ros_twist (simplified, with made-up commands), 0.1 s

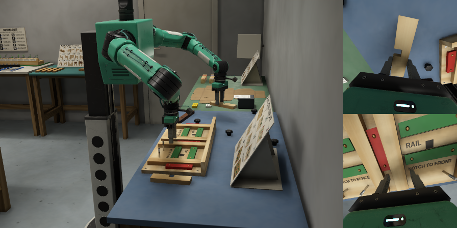R 299 -180 60, 1 1 -100, -5 -100 -1, 58. L 492 336 109, -2 0 -100, -48 -88 1, 41. Base. Camera 617 -1826 681, -18 94 -29, 98 18 -3

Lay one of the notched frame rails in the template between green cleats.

right_twist: {linear: {x: 0.031, y: -0.150, z: 0.008}, angular: {x: 0.03, y: -0.01, z: -1.40}}
right_gripper: {position: 0.058}
left_twist: {linear: {x: -0.108, y: -0.268, z: 0.006}, angular: {x: 0.01, y: 0.06, z: -0.92}}
left_gripper: {position: 0.028}
cmd_vel: {linear: {x: 0.000, y: 0.000}, angular: {z: 0.00}}
